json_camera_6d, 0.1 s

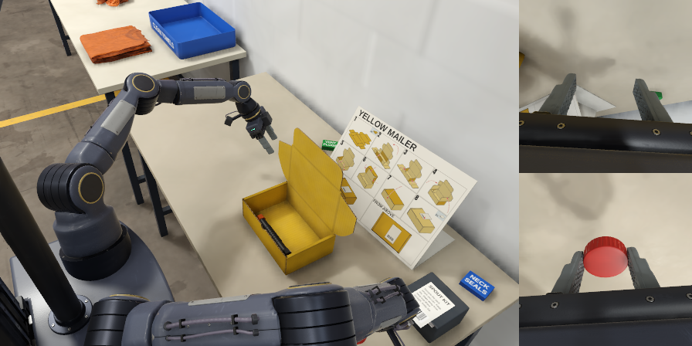R 225 365 945, -12 57 82, -87 33 -36, 51. L 42 -103 1413, 50 70 51, 17 -66 73, 70. Base. Camera 972, 0 -74 -67
{"right": {"position": [0.225, 0.365, 0.945], "rotation": [0.476, 0.754, -0.453, -0.871, 0.333, -0.360], "gripper": 0.051}, "left": {"position": [0.042, -0.103, 1.413], "rotation": [-0.851, 0.281, 0.444, 0.166, -0.658, 0.735], "gripper": 0.070}, "base": [0.000, 0.000, 0.000]}

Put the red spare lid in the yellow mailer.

{"right": {"position": [0.211, 0.313, 0.934], "rotation": [0.477, 0.755, -0.451, -0.870, 0.332, -0.364], "gripper": 0.042}, "left": {"position": [0.041, -0.104, 1.412], "rotation": [-0.851, 0.282, 0.443, 0.162, -0.662, 0.732], "gripper": 0.070}, "base": [0.000, 0.000, 0.000]}
